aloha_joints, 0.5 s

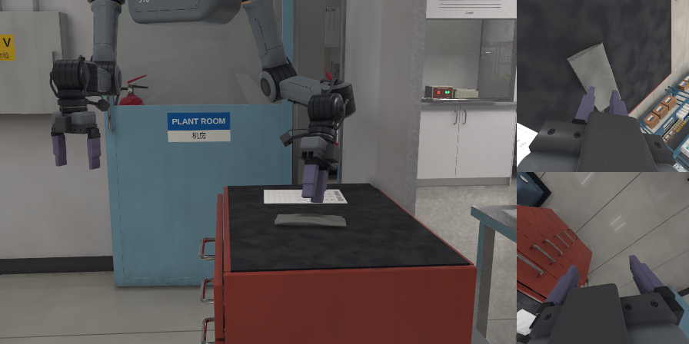R joints 14 -7 -29 83 6 -98 24, 463 -18 1039, 0 0 -100, 0 -100 0, 94. L joints -12 7 52 91 -60 -50 88, 333 536 982, 47 3 -88, 86 -23 46, 30. Torso joints 702. Camera 1430 902 1271, -89 -41 -20, -41 91 -1
[-0.210, 0.130, 0.915, 1.588, -1.043, -0.870, 1.527, 0.32, 0.238, -0.117, -0.511, 1.451, 0.113, -1.716, 0.411, 1.00, 0.702]

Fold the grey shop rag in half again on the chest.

[-0.079, 0.427, 0.684, 1.364, -1.373, -1.008, 1.410, 0.32, 0.237, -0.116, -0.511, 1.452, 0.113, -1.716, 0.411, 1.00, 0.702]
